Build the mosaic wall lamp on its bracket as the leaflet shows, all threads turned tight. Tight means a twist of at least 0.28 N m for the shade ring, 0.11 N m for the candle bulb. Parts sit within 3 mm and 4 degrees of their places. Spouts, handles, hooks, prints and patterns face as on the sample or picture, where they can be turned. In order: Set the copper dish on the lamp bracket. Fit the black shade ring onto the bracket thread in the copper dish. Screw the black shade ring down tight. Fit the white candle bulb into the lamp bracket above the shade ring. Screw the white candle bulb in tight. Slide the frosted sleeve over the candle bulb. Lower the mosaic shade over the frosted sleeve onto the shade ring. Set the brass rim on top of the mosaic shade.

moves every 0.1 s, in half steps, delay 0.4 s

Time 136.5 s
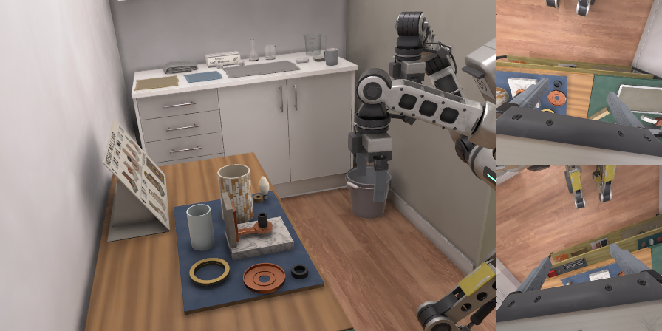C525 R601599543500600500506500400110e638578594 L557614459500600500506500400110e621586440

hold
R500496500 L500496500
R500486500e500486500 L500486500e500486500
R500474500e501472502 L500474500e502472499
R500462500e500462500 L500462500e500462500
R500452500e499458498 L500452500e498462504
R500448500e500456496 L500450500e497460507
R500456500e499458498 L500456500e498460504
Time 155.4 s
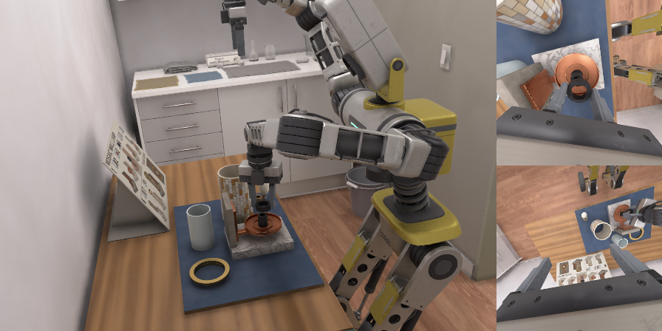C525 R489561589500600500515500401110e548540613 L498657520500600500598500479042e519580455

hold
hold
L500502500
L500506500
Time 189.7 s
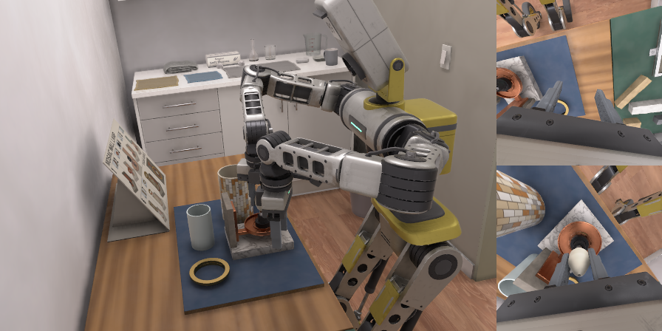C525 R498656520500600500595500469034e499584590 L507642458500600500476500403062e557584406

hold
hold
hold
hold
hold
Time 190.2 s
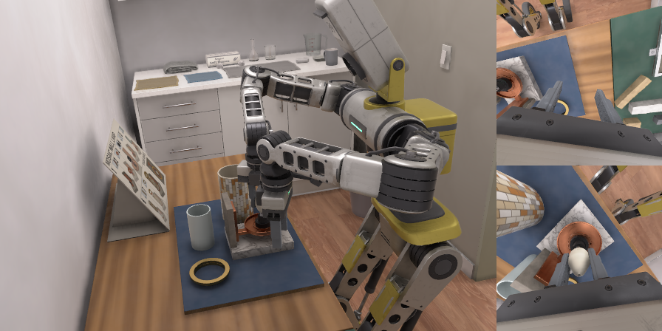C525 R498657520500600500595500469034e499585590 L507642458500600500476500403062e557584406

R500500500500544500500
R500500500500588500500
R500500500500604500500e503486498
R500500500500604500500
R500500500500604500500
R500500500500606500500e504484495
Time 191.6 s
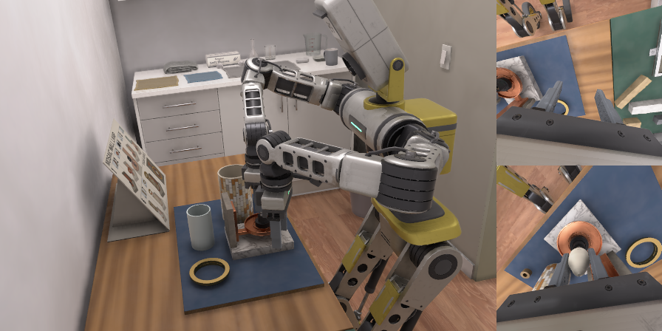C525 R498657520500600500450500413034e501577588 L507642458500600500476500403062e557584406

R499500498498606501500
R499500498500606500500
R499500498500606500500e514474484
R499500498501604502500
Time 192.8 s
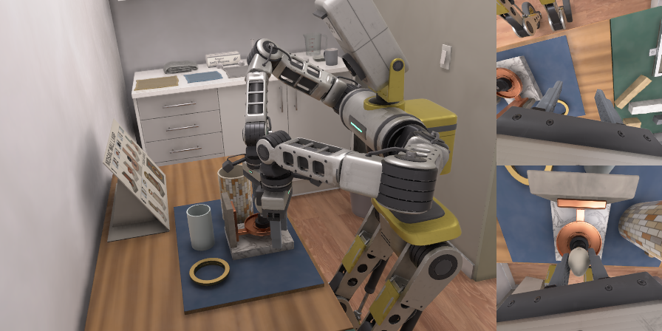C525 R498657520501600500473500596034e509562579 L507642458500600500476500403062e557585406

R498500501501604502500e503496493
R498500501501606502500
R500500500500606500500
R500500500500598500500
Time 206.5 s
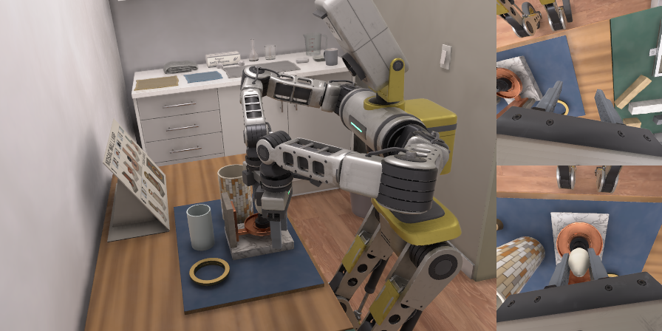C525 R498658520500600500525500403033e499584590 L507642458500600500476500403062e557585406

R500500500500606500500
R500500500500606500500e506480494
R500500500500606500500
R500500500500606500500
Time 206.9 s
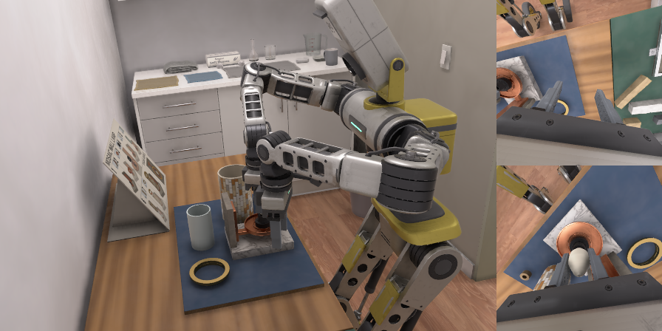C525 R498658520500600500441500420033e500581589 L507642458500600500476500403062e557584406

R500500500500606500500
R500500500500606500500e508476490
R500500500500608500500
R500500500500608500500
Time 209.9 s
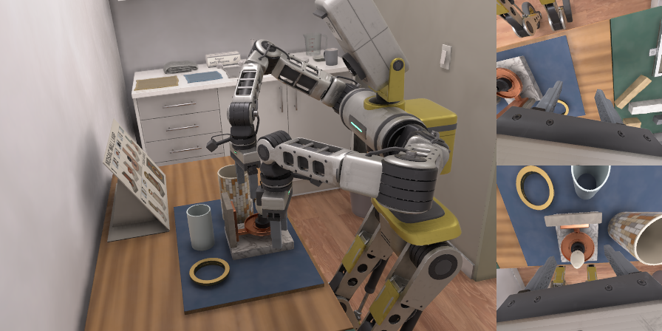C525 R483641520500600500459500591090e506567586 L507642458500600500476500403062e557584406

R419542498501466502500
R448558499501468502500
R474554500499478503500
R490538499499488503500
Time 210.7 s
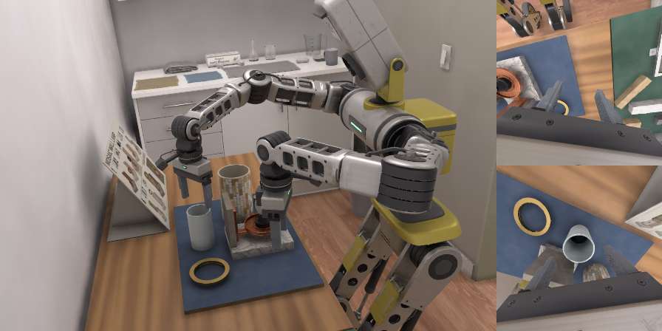C525 R453652520500600500426500567090e499585575 L507642458500600500476500403062e557584406

R500502500
R502512499
R502526499e499508498
R502540499e498512497
R502544499
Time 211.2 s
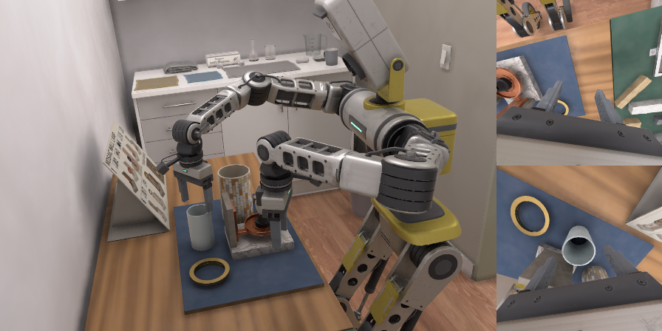C525 R453652520500600500425500566090e499586575 L507642458500600500476500403062e557584406

R500538500
R500528500
R500514500
R500504500
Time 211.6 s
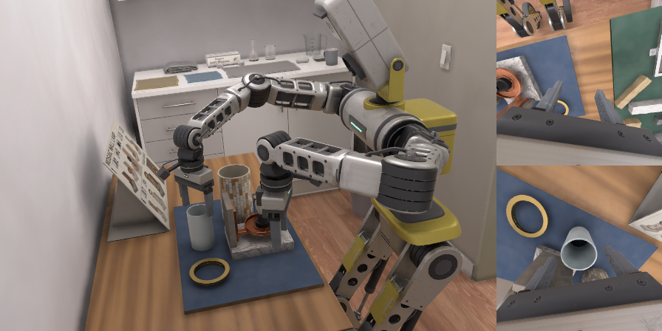C525 R453658520500600500425500567090e498588574 L507642458500600500476500403062e556584406

hold
hold
R500500500500500500475
hold
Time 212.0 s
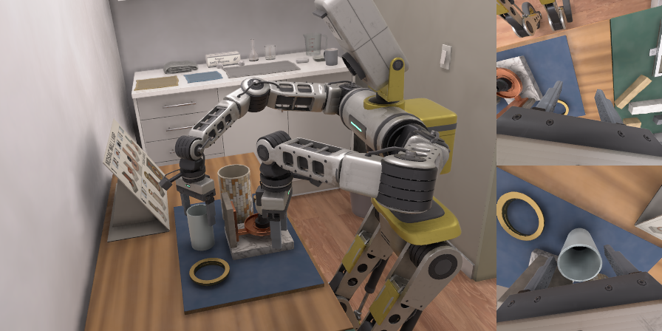C525 R453663520500600500425500567090e498590574 L507642458500600500476500403062e556584406

hold
hold
R500490500
R500472500500496500496
R498444501500490500500
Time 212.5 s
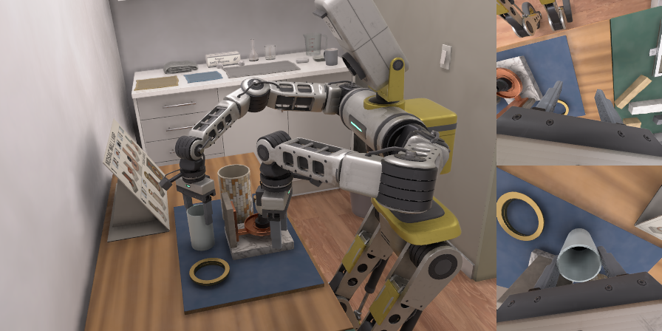C525 R453663520500600500425500567068e498591574 L507642458500600500476500403062e557584406

R500416500500482500500
R500396500500476500500
R500388500500472500500
R506388499500472500500
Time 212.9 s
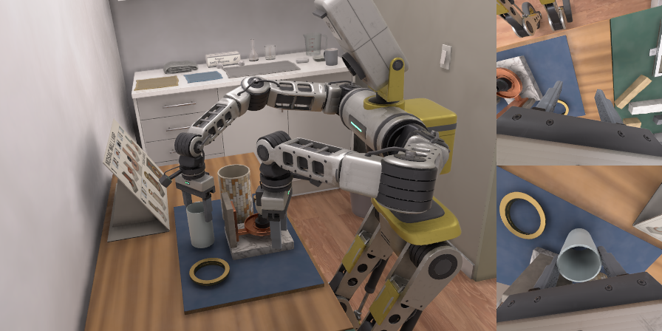C525 R453657520500600500423500564068e498588574 L507642458500600500476500403062e557584406

R516392499500470500500
R538402500500468500500
R562420502500466500500e522446529
R585442501500468500500
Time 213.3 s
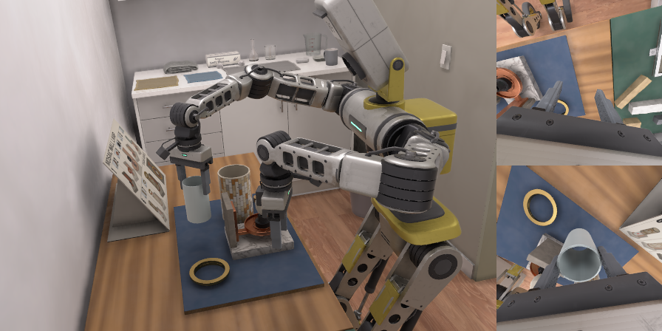C525 R453634520500600500412500548068e501578575 L507642458500600500476500403062e557584406

R600464502499470498500
R607482502501472497500
R609494501502472499500
R603514500500468500500
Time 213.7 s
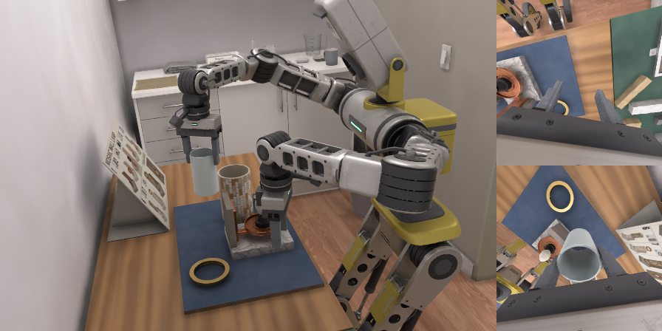C525 R466617520499600500403499525068e506567580 L507642458500600500476500403062e557584406

R589542499499466498500e503500524
R564572500501466497500e492516514
R535596500501468497500e482534504
R514604500499472498500e476544499
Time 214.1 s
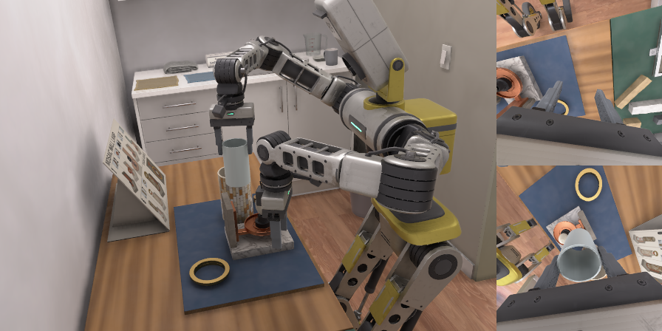C525 R489615520499600500400499502068e509563589 L507642458500600500476500403062e557584406

R504598500499476498500e476544496
R502576499500480500500
R502552499500488500500
R500528500500494500500
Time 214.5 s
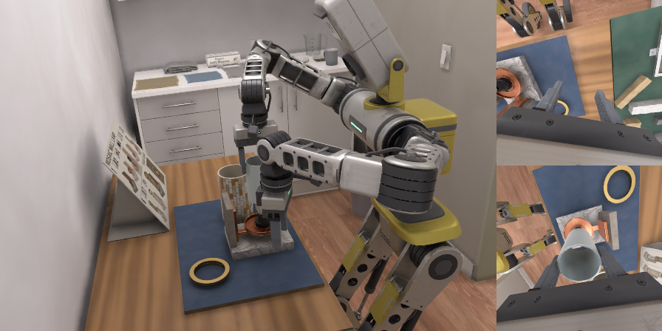C525 R498637520500600500403500476068e506569591 L507642458500600500476500403062e557585406

hold
hold
hold
hold
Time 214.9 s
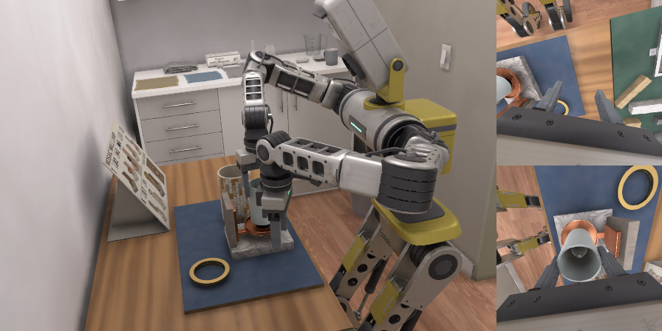C525 R498647520500600500405500468068e503574590 L507642458500600500476500403062e557585406

hold
R500502500
R497506499
R497510499
R500510500
R502510499
R502510499
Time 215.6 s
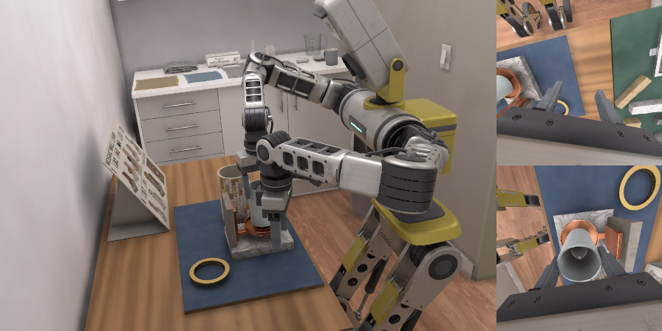C525 R498647520500600500405500468068e503575590 L507642458500600500476500403062e557585406

R500510500
R500508500
hold
R500500500
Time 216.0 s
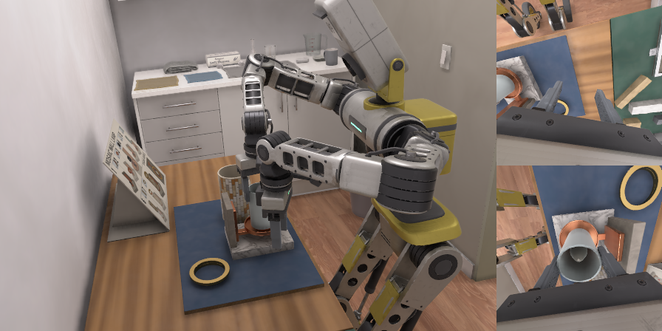C525 R498650520500600500405500468068e502576589 L507642458500600500476500403062e557585406

hold
hold
hold
hold
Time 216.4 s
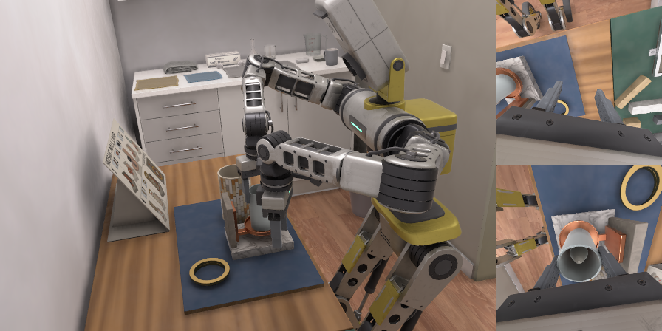C525 R498650520500600500405500468068e502576589 L507642458500600500476500403062e557585406

hold
R500500500500500500540
R500500500500500500540
R500500500500500500539
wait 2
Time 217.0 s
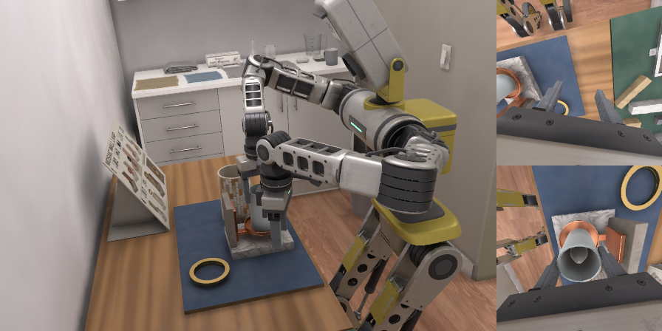C525 R498650520500600500405500468087e502576589 L507642458500600500476500403062e557585406

hold
R498492501
R498480501500498500500
R495470508500488500500
R489466521500476500500
R477468543500468500500
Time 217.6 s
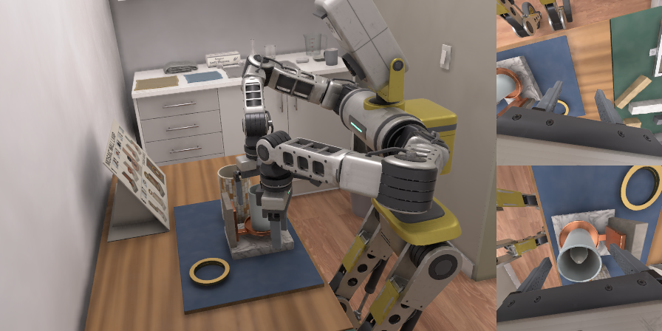C525 R498649520500600500405500468110e502576589 L507642458500600500476500403062e557585406

R464474567500466500500
R454482582500466500500
R452488586500466500500
R450490587500468500500e523512568
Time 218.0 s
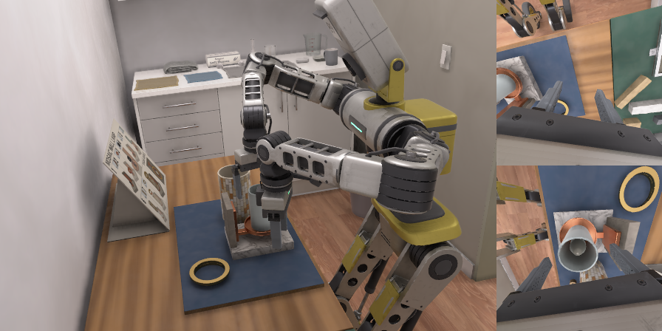C525 R495643525500600500411500454110e504575595 L507642458500600500476500403062e557585406

R450492590500470500500
R457496578502470499500
R468504558503470501500
R481506533501474502500
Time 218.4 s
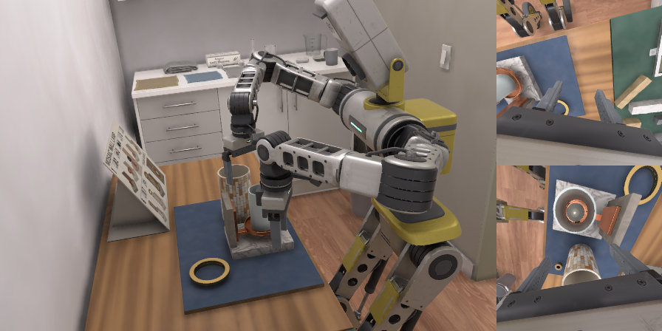C525 R487640540500600499423500436110e508578611 L507642458500600500476500403062e557585406

R492508514500484500500
R498508504500492500500
hold
hold
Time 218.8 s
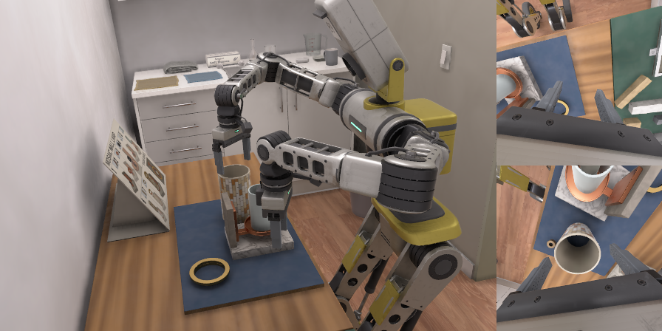C525 R478640556500600500441500419110e511581620 L507642458500600500476500403062e557585406

hold
R503514501
R503528501
R501540502
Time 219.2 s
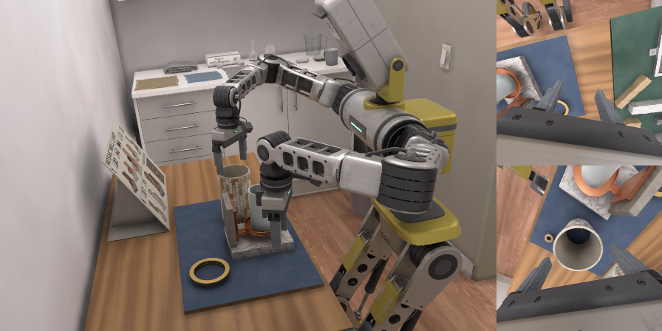C525 R478641556500600500444500417110e511582620 L507642458500600500476500403062e557585406

R501542502
R500538500
R500528500
R500514500
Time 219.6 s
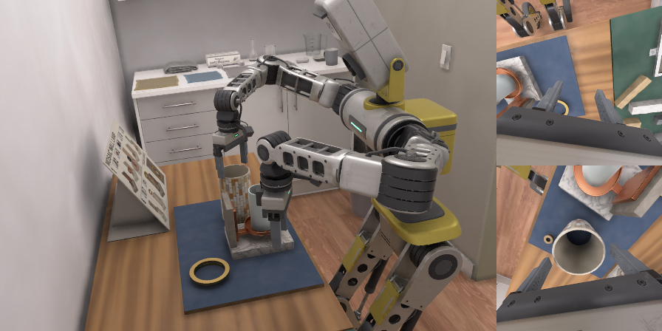C525 R478646557500600500444500417110e511584621 L507642458500600500476500403062e557584406

R500504500
hold
hold
R500500500500500500487
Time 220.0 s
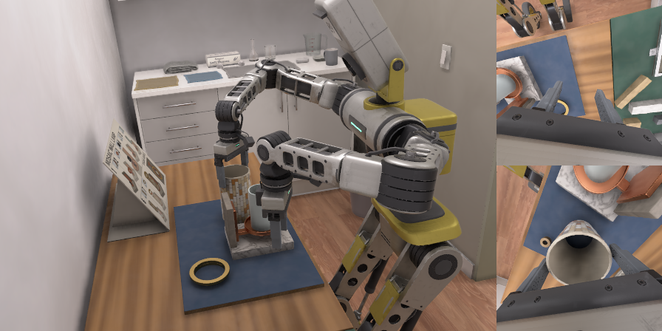C525 R478652557500600500444500417110e510587621 L507642458500600500476500403062e557584406

hold
hold
hold
R500490500500500500496e502486496
R500474500500502500500e504484500
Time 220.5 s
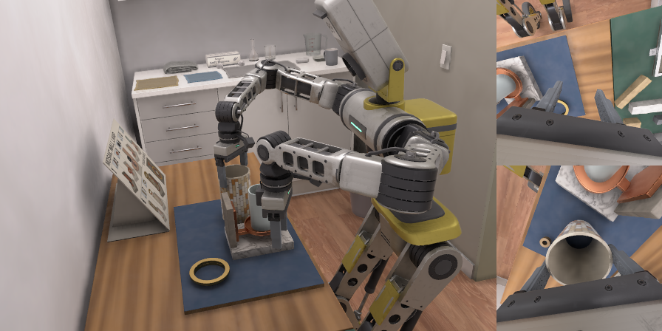C525 R478652557500600500444500417100e510587621 L507642458500600500476500403062e557584406

R499444498500504500500e507476500
R500412500500508500500
R499392498501512502500
R501388497501512502500
R505390490500512500500
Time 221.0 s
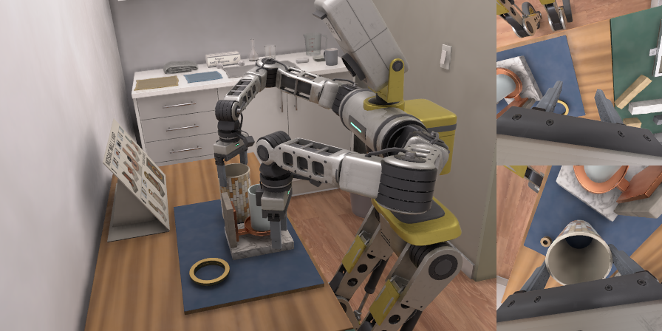C525 R478647557501600500443500418100e511584620 L507642458500600500476500403062e557585406

R514394477500514500500e509452476
R522406460498514501500e507448465
R533418440498514501500e504450453
R541434425500512500500e499454442
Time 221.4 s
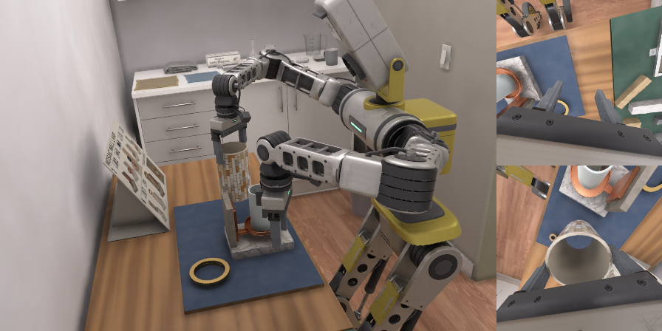C525 R478624556500600500436500424100e513575619 L507642458500600500476500403062e557585406

R544448416501512502500e498458436
R549462411500514500500e498462433
R552476409500514500500e501468429
R546506418500514500500e499480437
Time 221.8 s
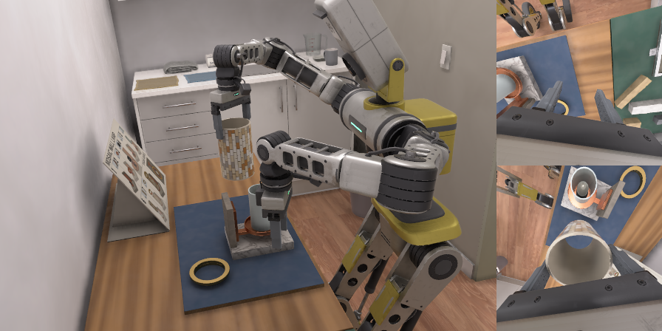C525 R484607546500600500429500430100e514564609 L507642458500600500476500403062e556585406

R534550437498516501500e490500457
R520586464500516500500e482516478
R508602486500514500500e480526494
R501602497500512500500e479530501
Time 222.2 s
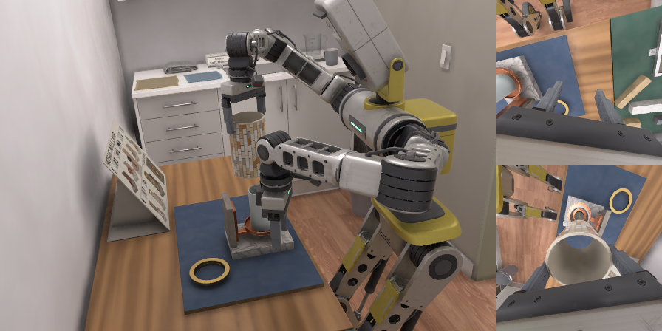C525 R495602525500600500421500439100e513558594 L507642458500600500476500403062e556585406

R501594502499510498500e481530500
R501574502499508498500
R499550503500506500500
R500524500
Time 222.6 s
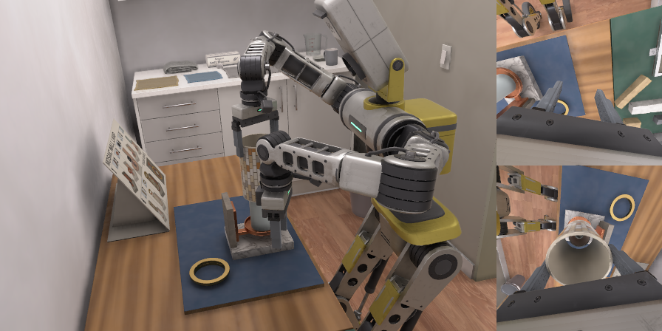C525 R498620520499600500415500447100e509563591 L507642458500600500476500403062e557585406

R500508500
hold
hold
hold
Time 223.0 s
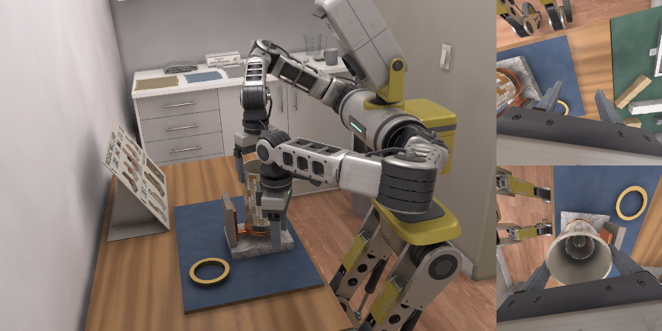C525 R498634520500600500412500452100e507567591 L507642458500600500476500403062e557585406

R500498500
R500502500
R500506500
R500508500
R502508499
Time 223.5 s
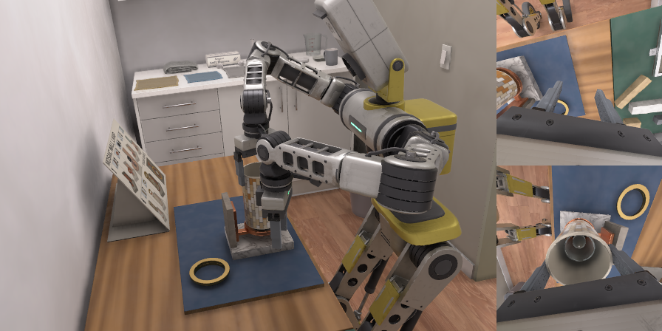C525 R498635520500600500413500451100e507567591 L507642458500600500476500403062e557585406

R502506499
R500506500
R500508500
R501508502
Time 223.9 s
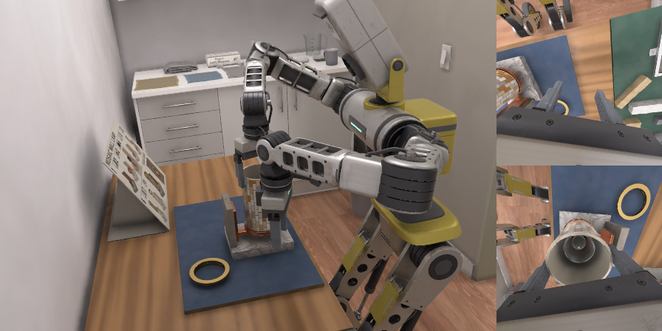C525 R498637520500600500413500452100e506568590 L507642458500600500476500403062e557585406

R500506500
R500498500
hold
hold
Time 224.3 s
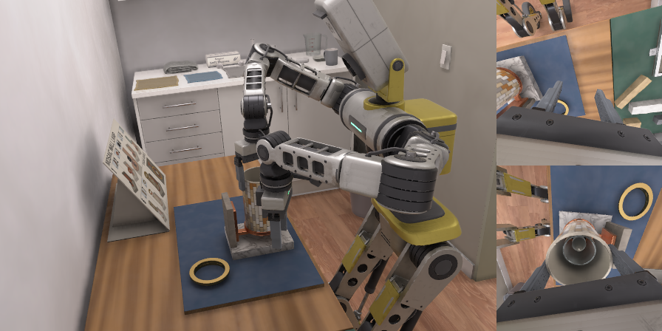C525 R498639520500600500413500451100e506569590 L507642458500600500476500403062e557585406

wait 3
R500500500500500500510 L500500500500500500540
L500500500500500500540
L500500500500500500533
hold
R500498500 L498500501
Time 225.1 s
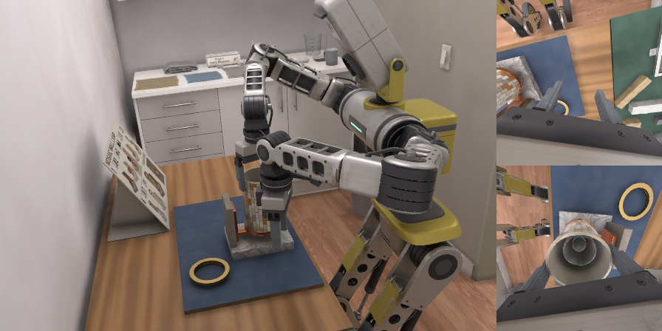C525 R498639520500600500413500451100e506569590 L507642458500600500476500403063e557585406

R500484500500498500500 L490506506500494500500
R499466503500494500500 L473514514500490500500
R491448512500484500500 L447528528500488500500
R485440526500472500500 L425540542500486500500
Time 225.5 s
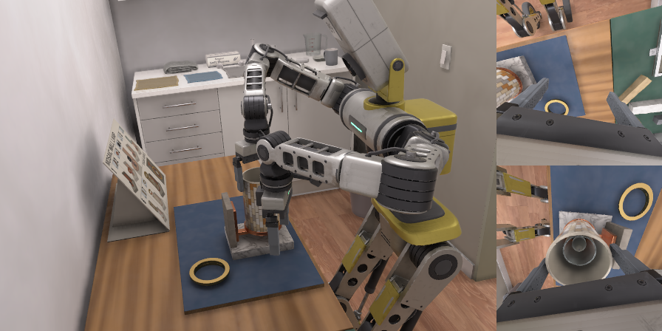C525 R498639520500600500413500451110e506569590 L507642458500600500476500403110e556585406

R471454548500466500500 L412546548500484500500
R461478566502466499500 L410546549500484500500
R453502581502466499500 L410546549501482502500e424512571
R453518588500468500500 L410546549499482503500e430518574
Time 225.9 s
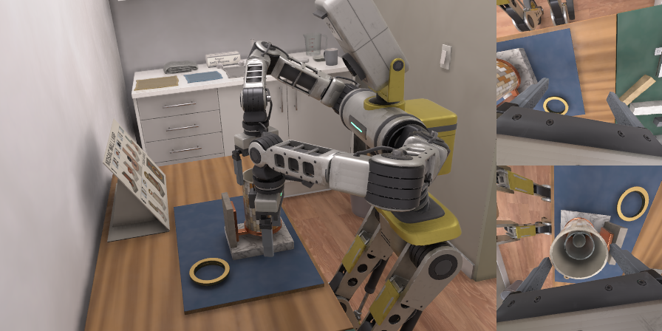C525 R496629523500600500419499441110e507566594 L497648464500600500485500401110e546585412

R463526596500468500500 L410550549499482503500e434530579
R474526598500468500500 L416556547501482502500
R487526600500466500500e534528578 L430562539501482502500
R498528600503468501500 L447566528501482502500
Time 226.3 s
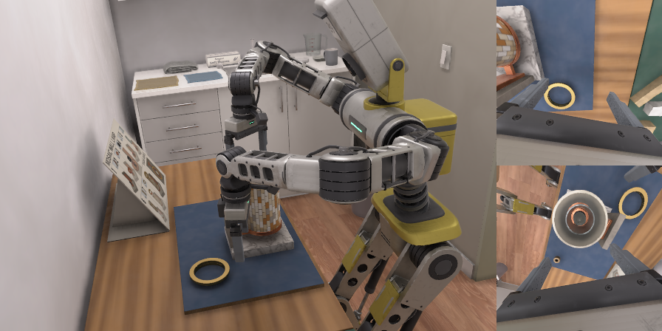C525 R487627539500600500436500423110e509571608 L478658474501600500497500400110e529588427

R512526599501472502500 L470554516500486500500
R521526598500476500500 L487538506498490501500
R521522588502476499500 L496518500
R516518572502478499500
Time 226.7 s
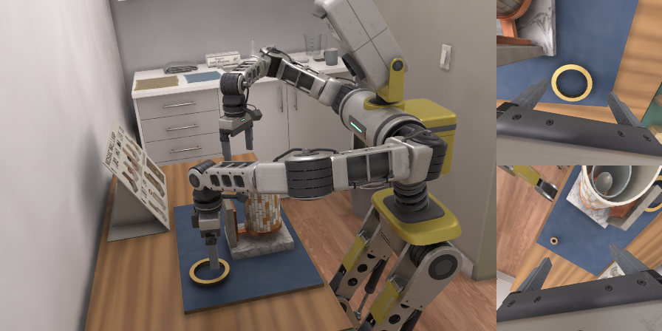C525 R484633558500600499454499411110e516578625 L464669482500600500509500400110e519598442

R510510543500482500500 L499500498
R504504518500488500500
hold
hold
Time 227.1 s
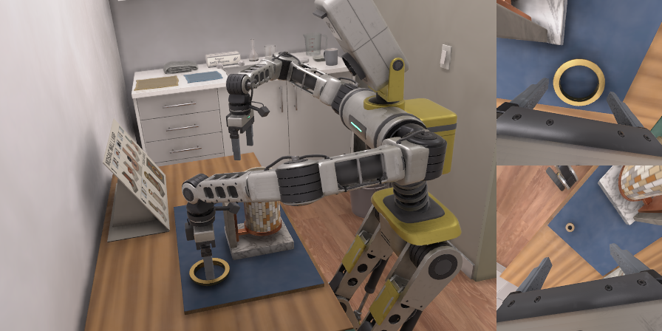C525 R488638579500600500473500404110e528587640 L461676484500600499515499401110e518601445

hold
hold
L500516500
L501532502
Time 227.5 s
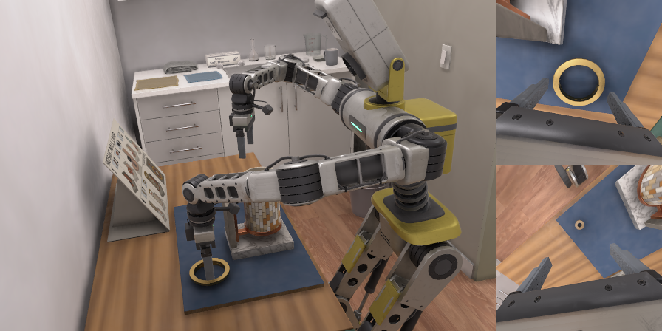C525 R489639582500600500479500402110e530588641 L461676484500600499515499401110e518601445

R498500501 L501538502
L500530500
R500500500 L500518500
hold
hold
